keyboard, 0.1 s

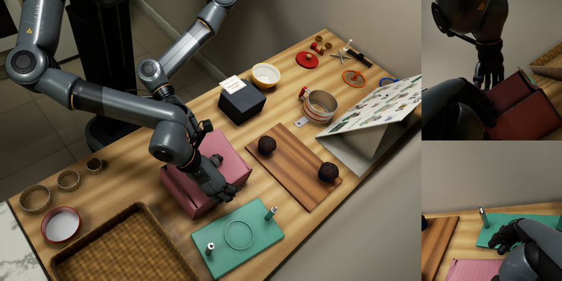R 138 719 383, 50 71 50, 48 26 -84, 75, tips 19 2 124, 28 93 125, 6 93 124, -17 93 121. L 16 741 488, 31 84 -45, -57 54 62, 31, tips 17 -22 124, 26 -71 125, 6 -69 125, -15 -71 121. Base. Camera 819, 11 82 56, 99 -13 0

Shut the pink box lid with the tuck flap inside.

R> a1 f1 k1 l1 z6 L> a2 r1 w2 z4
